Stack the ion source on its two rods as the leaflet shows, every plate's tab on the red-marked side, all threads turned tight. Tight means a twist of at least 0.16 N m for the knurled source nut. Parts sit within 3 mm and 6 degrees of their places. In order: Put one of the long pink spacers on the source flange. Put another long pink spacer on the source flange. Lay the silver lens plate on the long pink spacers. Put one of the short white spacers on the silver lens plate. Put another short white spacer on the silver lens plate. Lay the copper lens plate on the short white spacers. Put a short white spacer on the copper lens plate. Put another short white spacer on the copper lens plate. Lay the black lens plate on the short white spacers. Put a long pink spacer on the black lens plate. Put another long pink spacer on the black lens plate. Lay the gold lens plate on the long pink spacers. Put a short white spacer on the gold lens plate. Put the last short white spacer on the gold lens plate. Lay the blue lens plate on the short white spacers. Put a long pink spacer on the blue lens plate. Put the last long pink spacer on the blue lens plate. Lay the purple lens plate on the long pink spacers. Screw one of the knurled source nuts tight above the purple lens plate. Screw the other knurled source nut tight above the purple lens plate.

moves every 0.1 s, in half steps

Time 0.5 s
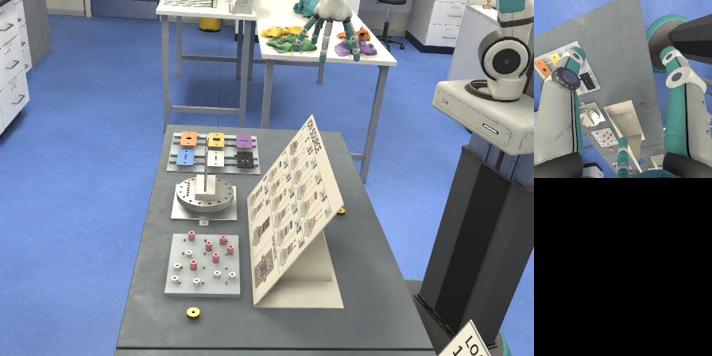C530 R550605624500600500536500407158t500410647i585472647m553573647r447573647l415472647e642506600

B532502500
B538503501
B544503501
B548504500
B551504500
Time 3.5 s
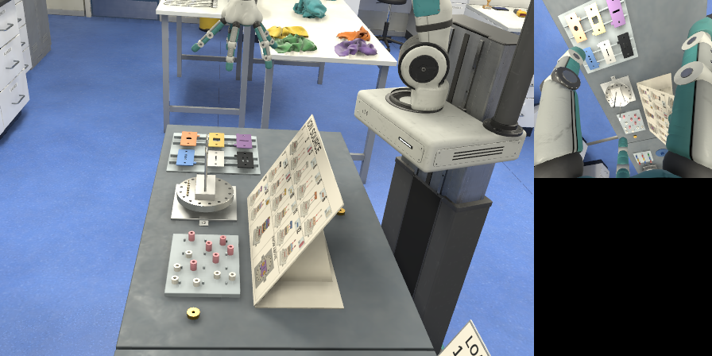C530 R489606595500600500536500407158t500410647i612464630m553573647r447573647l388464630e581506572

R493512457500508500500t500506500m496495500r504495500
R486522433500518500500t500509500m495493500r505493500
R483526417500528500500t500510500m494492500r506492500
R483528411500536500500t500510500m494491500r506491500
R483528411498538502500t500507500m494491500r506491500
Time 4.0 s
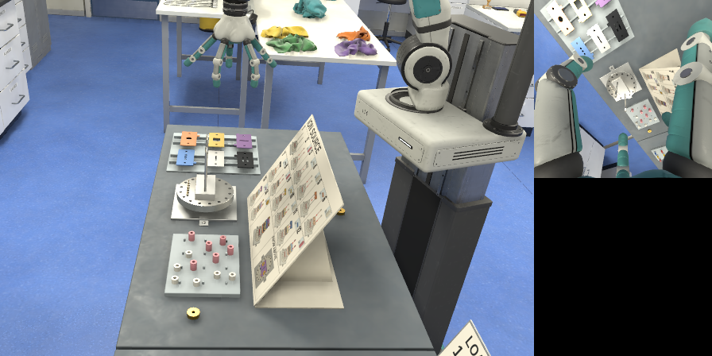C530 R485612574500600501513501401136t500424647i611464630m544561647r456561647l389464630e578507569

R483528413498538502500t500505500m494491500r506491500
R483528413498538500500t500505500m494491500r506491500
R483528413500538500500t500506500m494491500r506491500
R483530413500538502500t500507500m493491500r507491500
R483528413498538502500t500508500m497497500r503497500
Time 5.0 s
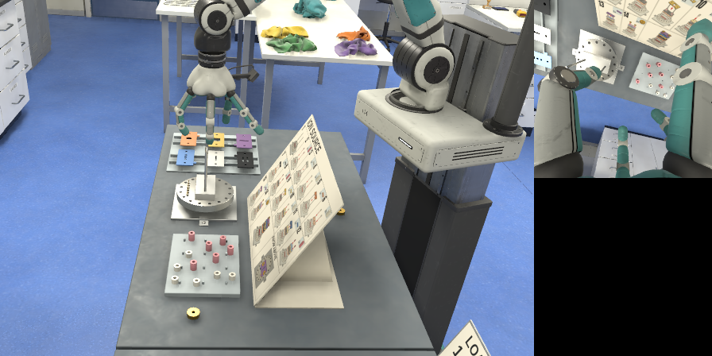C530 R475629527500600500444500417098t500439647i610464631m533545647r467545647l390464631e561514554

R483530415498538500500t500504500
R483532415500538500500t500501500i503499497m500501500r500501500l497499497
R483532415500538502500t500508499i502499498m496494499r504494499l498499498
R483532415498538502500t500501500i503499497m501500500r499500500l497499497
R483534417498532502500t500502500m500499500r500499500
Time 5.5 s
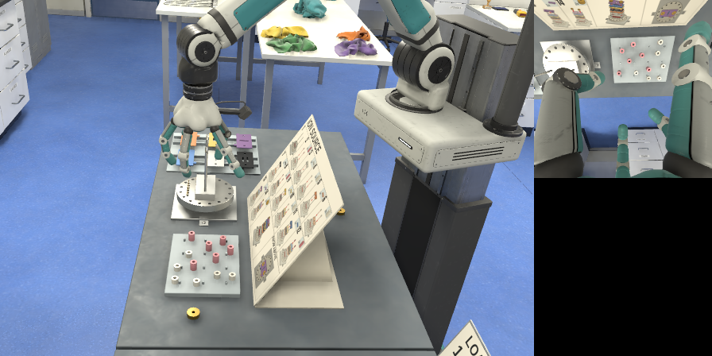C530 R471638503500600501419500442091t500445646i610464632m531542646r469542646l390464632e551523543

R485536425498524500500i504499496m502503500r498503500l496499496
R489534447498512500500m501502500r499502500
R496526474
R500516494
R502506502
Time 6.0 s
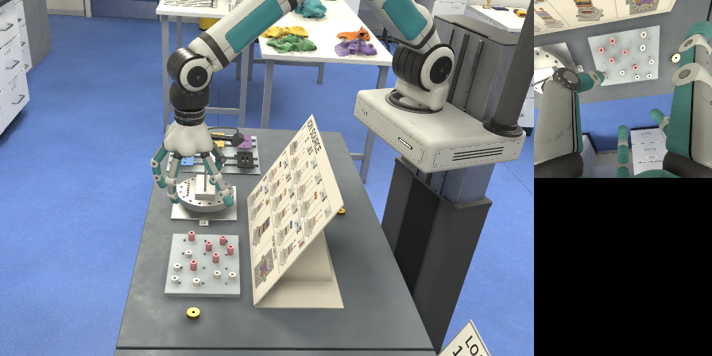C530 R469645492500600500414500448095t500444647i611464631m532545647r468545647l390464631e546531535

hold
hold
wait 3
R502496506
hold
hold
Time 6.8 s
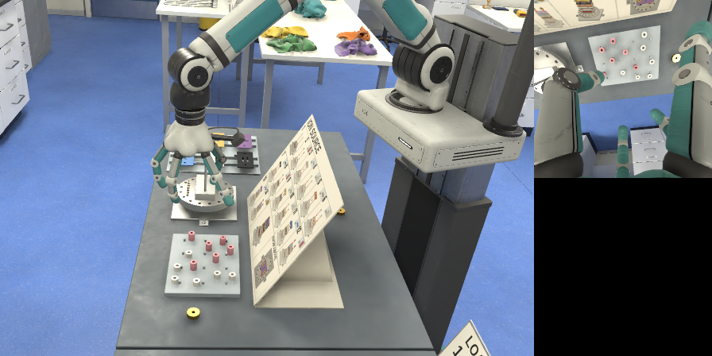C530 R469645493500600500415500448095t500444647i611464631m533545647r467545647l389464631e546531536

hold
R504502502t500502500i502499498m499499500r501499500l498499498
R506506502t500505500m497496500r503496500
R508508502500502500500t500508500m495493500r505493500
R510510503t500510500m493491500r507491500
R512516503500502500500t500511500m493490500r507490500
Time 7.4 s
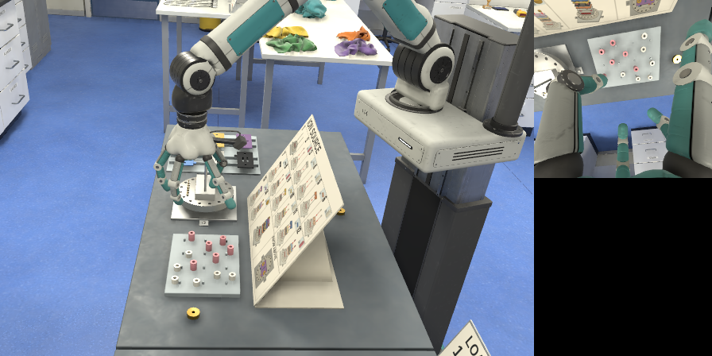C530 R470647493500600500414500449080t500452647i611464631m528539647r472539647l389464631e546531535

R514518503500502500500t500512500m493490500r507490500
R514522501500504500500t500512500m493490500r507490500
R516524501500504502500t500512500m493490500r507490500
R518528501500504500500t500511500m493490500r507490500
R520528501500504500500t500511500m493490500r507490500
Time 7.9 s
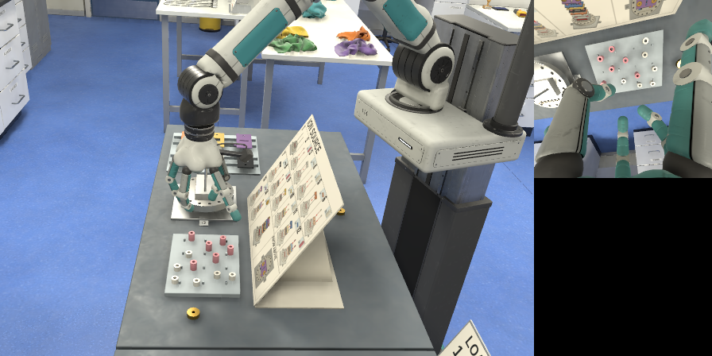C530 R473653493500600500413500451049t500468647i611464631m519526647r481526647l389464631e546532534

R520528501500506500500t500509500
R520528501500506500500t500506498i501500499m496495498r504495498l499500499
R518530501498506500500t500501500i502500498m499499500r501499500l498500498
R518532503498504500500t500503500m498497500r502497500
R518530503500504500500t500506498i501500499m497495498r503495498l499499499
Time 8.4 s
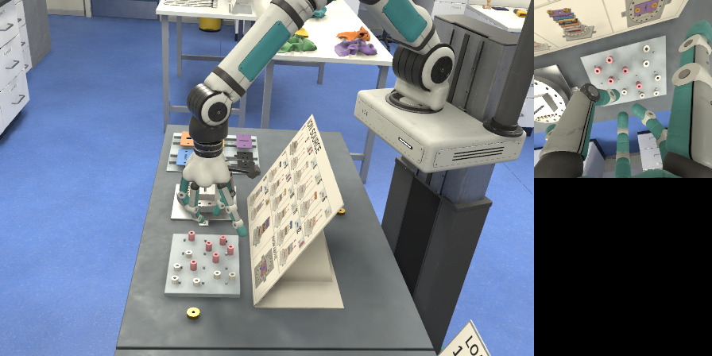C530 R478663492500600500410500456028t500478646i610465632m513518647r487518647l390465632e545534532

R518530501500504500500t500500501i503499497m499499500r501499500l497499497
R518530501500506500500t500501499i503499497m499499499r501499499
R516528501t500506497i501499499m496495497r504495497l500500499
R516528501500504502500t500500501i503499497m500500501r500500501l498499498
R514526501500504502500t500502500i502499498m499499500r501499500l498499498
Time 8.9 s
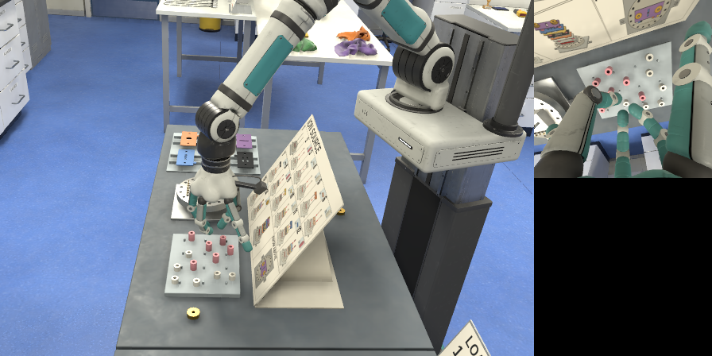C530 R483671492500600500408500460016t500485644i610464632m510513644r490513644l391465633e544536530

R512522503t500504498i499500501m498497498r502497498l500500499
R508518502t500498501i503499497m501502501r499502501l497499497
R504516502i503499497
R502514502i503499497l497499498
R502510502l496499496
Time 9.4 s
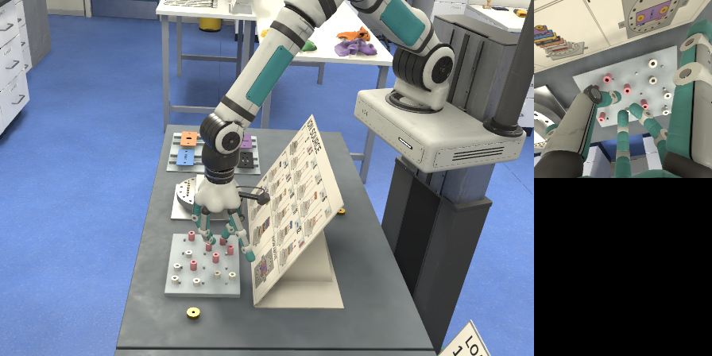C530 R484677492500600501408500461021t500481646i611464631m511515646r489515646l390464631e542539529

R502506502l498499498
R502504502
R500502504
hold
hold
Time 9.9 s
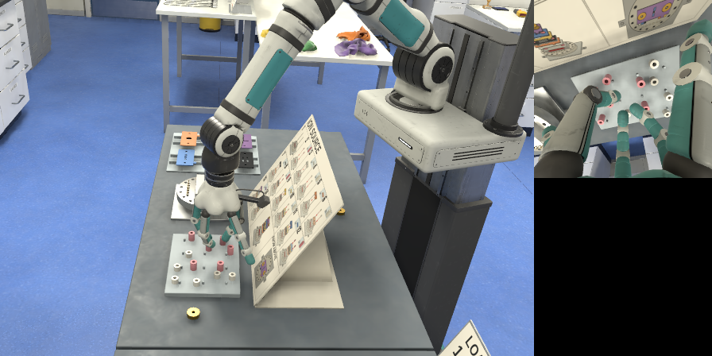C530 R484678492499600500408500461022t500481647i611464631m511516646r489516646l387463629e542539528

R502498502
hold
R502498500500502500500
R504500494500514500500
R507502488498524498500
R507504484498530498500
R505506484500534500500
